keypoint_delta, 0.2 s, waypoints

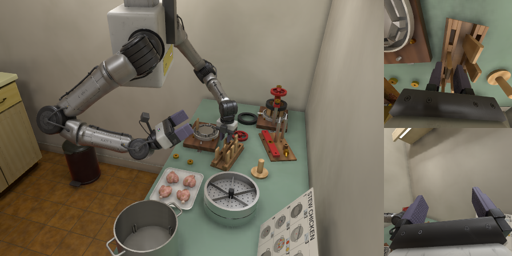R -22 500 812, 85 -49 19, 17 -9 -98, 94. L 173 841 1211, 0 100 0, 86 0 -50, 27. Base. Camera 1757, 0 54 84, 100 0 0

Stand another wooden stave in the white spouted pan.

R500500500 L500500500477500514524500487 B500500500
